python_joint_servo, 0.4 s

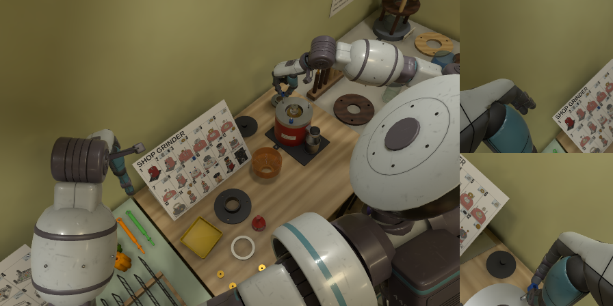R joints 89 52 -60 113 61 -70 26, 725 -156 238, 0 0 -100, 86 50 0, 0, tips 23 44 153, 25 73 156, 9 56 79. L joints 33 83 33 124 86 -95 30, 517 480 509, 0 0 -100, -100 0 0, 119, tips 21 14 152, 30 -130 154, 6 -130 154. Torso joints 448. Base. Camera -4 361 1208, 51 -18 -85, -45 -89 -9
right.servo_j([1.545, 0.903, -1.045, 1.972, 1.073, -1.216, 0.454])
right.gripper.move(0.000)
right.move_thumb(0.023, 0.044, 0.153)
right.move_index(0.025, 0.073, 0.156)
right.move_middle(0.009, 0.056, 0.079)
left.servo_j([0.568, 1.443, 0.574, 2.161, 1.499, -1.659, 0.521])
left.gripper.move(0.119)
left.move_thumb(0.021, 0.014, 0.152)
left.move_index(0.030, -0.130, 0.154)
left.move_middle(0.006, -0.130, 0.154)
torso.move(0.448)
base.move(0.000, 0.000, 0.000)

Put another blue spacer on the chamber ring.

right.servo_j([1.515, 0.939, -1.058, 2.018, 0.993, -1.134, 0.485])
right.move_thumb(0.025, 0.059, 0.148)
right.move_index(0.027, 0.057, 0.150)
right.move_middle(0.009, 0.056, 0.078)
left.servo_j([0.569, 1.444, 0.574, 2.160, 1.499, -1.659, 0.521])
